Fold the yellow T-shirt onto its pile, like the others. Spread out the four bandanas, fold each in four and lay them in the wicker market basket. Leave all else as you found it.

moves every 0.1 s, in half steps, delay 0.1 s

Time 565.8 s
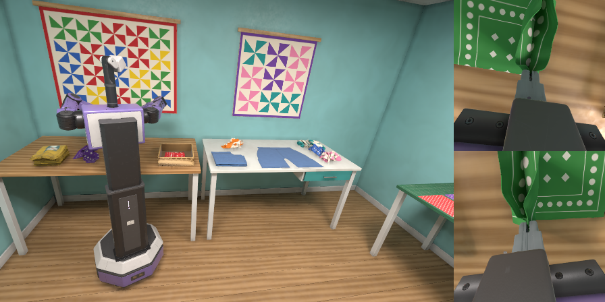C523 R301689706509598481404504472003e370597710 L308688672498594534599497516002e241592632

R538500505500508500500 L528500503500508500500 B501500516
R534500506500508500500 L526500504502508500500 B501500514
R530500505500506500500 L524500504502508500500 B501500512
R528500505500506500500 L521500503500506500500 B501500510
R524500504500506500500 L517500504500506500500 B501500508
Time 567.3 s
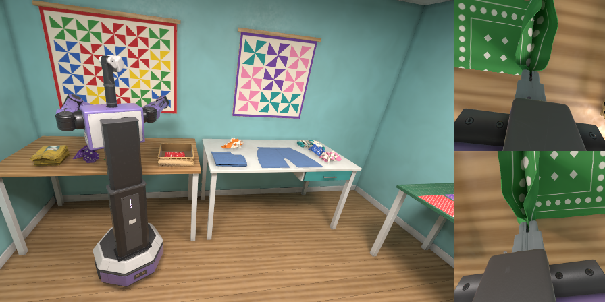C523 R305689707509598480403504475003e375596713 L311688672499594534599497512002e244593630

hold
hold
R489498499500508498500 L491500496501494498500
R477496498501516496500 L477500491502490493500
R460496498502526493500 L460500488503482489500
R448496497502534491500 L445502485502476485500
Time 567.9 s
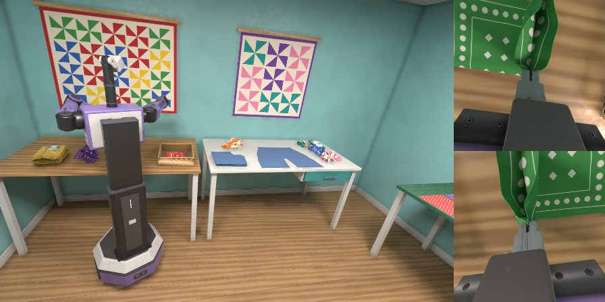C523 R303689706509598480402505481003e371596713 L310688672499594535599495516002e240593628

R440500492503536489500 L438506485501472481500
R438506491503536489500 L436510485499472482500
R437514489505534488500 L437516487498474482500
R439522489505534488500 L437522487498476482500
R439528489505530488500 L437528487497478480500
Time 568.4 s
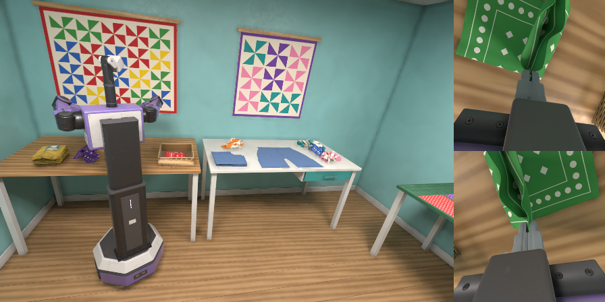C523 R290690705512597480401514508003e357599712 L296690669505593536592482535002e226597619

R441532488503528489500 L439530489499478480500
R443536488503526489500 L441536488499480480500
R448538489505524488500 L446538491499480480500e450546442
R450542490505522488500 L448542490499480480500
R452544490505522488500 L450544492499478482500
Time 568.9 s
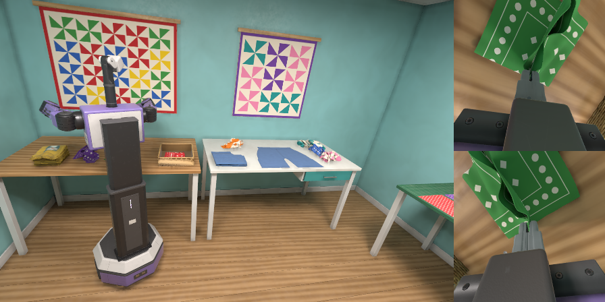C523 R278697702517596480407523528003e341606707 L283697666514592536581469549002e214605606

R452546490504522491500 L450546492499478482500
R454546489504520491500 L453548493499478482500
R461544491502518491500 L457544494500480484500
R467538492502514493500 L466538494501484487500
R476530494503512495500 L474530494500488492500
